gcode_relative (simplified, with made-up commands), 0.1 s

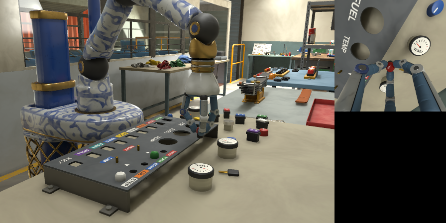R 570 -164 93, 1 -1 -100, 100 1 1, 16, tips 0 -16 146, 14 8 146, -14 8 146. Base. Camera 847 -855 322, -46 85 -24, 88 48 1

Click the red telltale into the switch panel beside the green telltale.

G91 G1 X-13.3 Y-21.5 Z-0.3 A0.0 B0.0 C0.0 S0.6
